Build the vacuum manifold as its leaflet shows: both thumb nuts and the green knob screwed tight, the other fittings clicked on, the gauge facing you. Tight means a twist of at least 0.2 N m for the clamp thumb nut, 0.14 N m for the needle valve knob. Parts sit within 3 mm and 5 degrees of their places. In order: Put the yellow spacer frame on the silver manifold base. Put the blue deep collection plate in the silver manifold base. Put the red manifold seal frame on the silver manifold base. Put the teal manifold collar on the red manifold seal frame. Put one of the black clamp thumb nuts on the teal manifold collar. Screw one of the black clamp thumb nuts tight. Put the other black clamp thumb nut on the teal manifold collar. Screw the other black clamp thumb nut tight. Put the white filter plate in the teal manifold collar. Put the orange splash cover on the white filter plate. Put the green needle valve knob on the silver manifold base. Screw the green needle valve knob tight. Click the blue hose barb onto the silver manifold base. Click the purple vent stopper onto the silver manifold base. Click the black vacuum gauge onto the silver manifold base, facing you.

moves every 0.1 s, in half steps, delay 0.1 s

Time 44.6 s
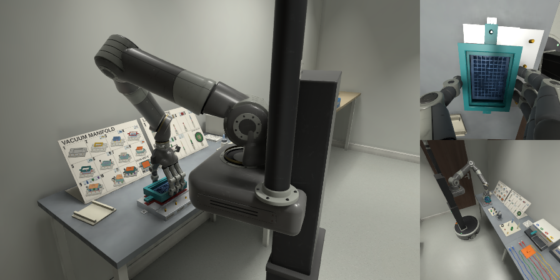C520 R448648517500600499579499438107t500431676i530561678m500561678r470561678e435511446

R500508500
hold
hold
hold
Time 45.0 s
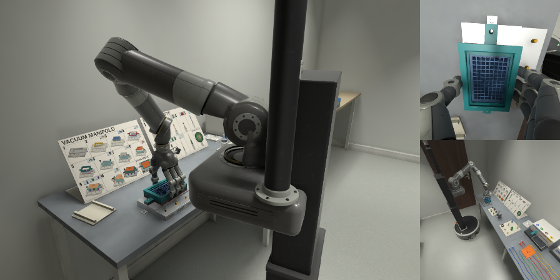C520 R447649517500600499578500438107t500431676i530561678m500561678r470561678e435512447

R500500500t500513502i500496501m500493501r500497501
Rt500504503i500511501m500502502r500511501
Rt500488503i500533497m500511503r500537495
R502500498t500479500i500556482m500523500r500552485
Rt500478498i500548479m500524498r500542483
Rt500489498i500526485r500525485
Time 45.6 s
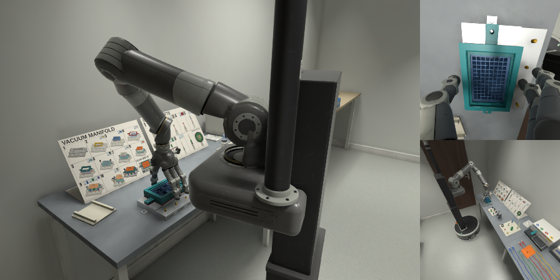C520 R448649517500600499579500438139t500417678i530607670m500579680r470605671e435512447

Rt500496499i500511491r500513490
Rt500496499r500508494
Rt500496499
R500494500t500507499m500492500
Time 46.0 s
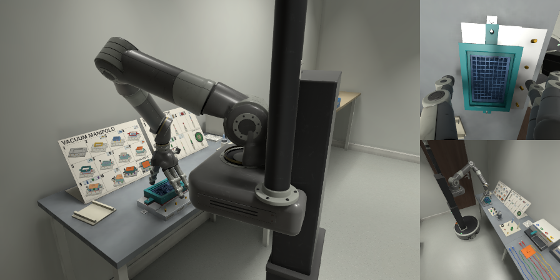C520 R448649517500600499579500438152t500408676i530621660m500590678r470624657e435512447

R500484500t500512500m500488500
R505478507t500510499m500489500
R513476519t500508499m500490500e504494503
R525478537t500507499m500489499
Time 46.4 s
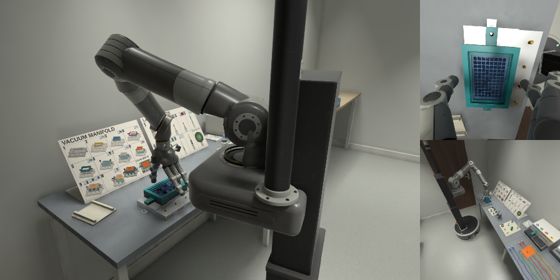C520 R448646518500600500579500438135t500419676i530621661m500577679r470625657e435510446

R540484557500498500500t500507500m500489500
R556488578500496500500t500507500m500489500
R567492594500496500500t500507500m500488500
R575496600500496500500t500508500m500489500
